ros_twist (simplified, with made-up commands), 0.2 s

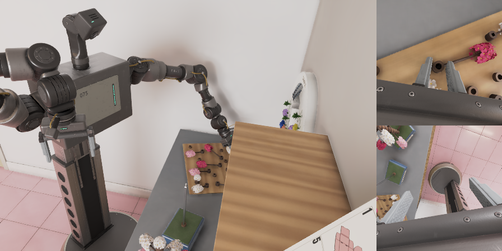R 362 -283 540, 0 0 -100, -60 -80 0, 110. L 479 655 40, 67 5 -74, 8 -100 0, 27. Base. Camera 1014 -626 1086, -48 69 -54, 80 60 5

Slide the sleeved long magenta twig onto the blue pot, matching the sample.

right_twist: {linear: {x: 0.000, y: 0.000, z: 0.000}, angular: {x: 0.00, y: 0.00, z: 0.00}}
right_gripper: {position: 0.110}
left_twist: {linear: {x: 0.002, y: 0.004, z: -0.011}, angular: {x: 0.00, y: 0.00, z: -0.74}}
left_gripper: {position: 0.027}
cmd_vel: {linear: {x: 0.000, y: 0.000}, angular: {z: 0.00}}
